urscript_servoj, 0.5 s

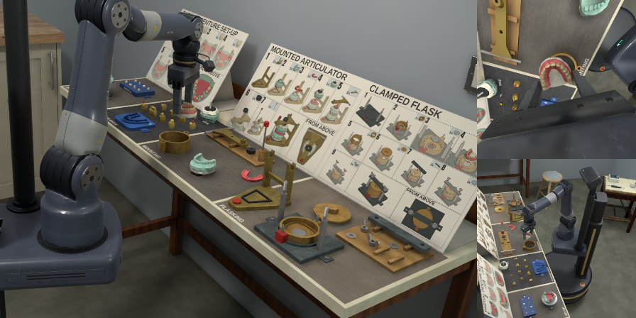R joints -46 20 78 0 82 79, 359 306 128, 0 0 -100, -55 -83 0, 64. Torso joints 361. Base. Camera 77 -1269 690, 26 88 -41, 97 -24 10
servoj([-0.7970, 0.3510, 1.3598, -0.0022, 1.4267, 1.3809])
rq_move(107)
set_torso([0.361])
set_base([0.000, 0.000, 0.0000])

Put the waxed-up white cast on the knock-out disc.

servoj([-0.5889, 0.2780, 1.4329, -0.0026, 1.4351, 1.5281])
rq_move(129)
